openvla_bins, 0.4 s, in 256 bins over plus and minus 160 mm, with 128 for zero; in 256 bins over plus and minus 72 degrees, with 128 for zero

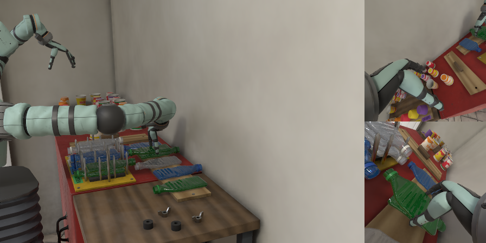R -110 103 1483, 2 97 25, -35 -23 91, 47, tips 12 -2 105, 12 80 106, 5 37 61. L -512 -234 1621, 2 97 25, -84 15 -52, 81, tips 13 10 103, 18 -89 104, 3 -90 105. Base. Camera 506, -2 -97 -25

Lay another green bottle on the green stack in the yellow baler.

127 92 118 128 128 128 98 129 129 128 128 128 128 128 128 126 128 128 128 128 128 128 255 128 128 128 128 128 128 128 128 128 128 128 128
